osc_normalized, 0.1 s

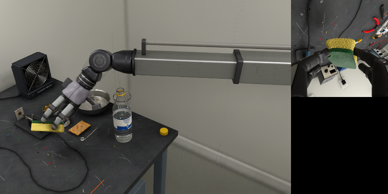R 290 1171 142, -19 68 -71, -84 26 47, 42, tips 18 -26 147, 18 32 148, -18 49 146, -18 -49 147. Camera -490 1025 745, 81 -15 -57, -19 -98 0

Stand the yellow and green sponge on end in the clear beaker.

[0.076, -0.050, 0.009, -0.010, 0.122, -0.168, 0.58, 0.000, 0.000, 0.000, 0.000, 0.000, 0.000, 0.000, 0.000, 0.000, 0.000, 0.000, 0.000]
